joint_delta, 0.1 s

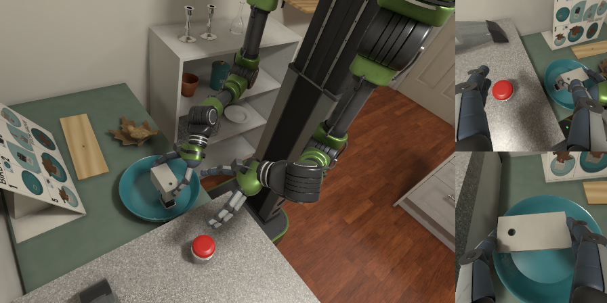R joints -27 -10 106 26 -44 91, 523 -8 913, 71 -2 -70, -1 -100 2, 103, tips 0 -58 148, 12 61 149, -12 62 149. L joints 20 -2 125 66 -107 56, 521 198 1079, 69 -33 -64, -43 -90 0, 126, tips 0 75 145, 12 -74 147, -12 -74 147. Torso joints 704. Base. Camera 802 470 1650, -52 -47 -72, -79 58 19

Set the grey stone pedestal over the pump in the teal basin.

R498501448525546467485t500532500i500473502m500473502 B500500500
